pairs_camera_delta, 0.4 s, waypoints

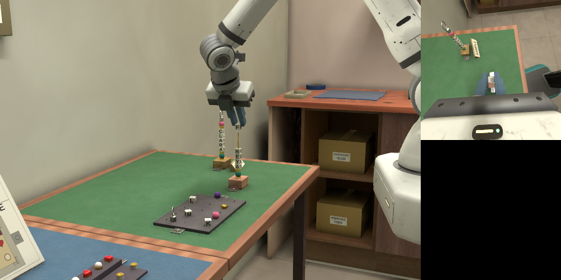R 74 -51 1355, 26 68 68, 90 8 -42, 14. Base. Camera 430, -2 -98 -22

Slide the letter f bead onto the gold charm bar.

position x=-1 y=+11 z=+2 rotation rx=+0.1 ry=+0.0 rz=+0.0 grip=-2 | base forward=+0 left=+0 turn_left=+0.0
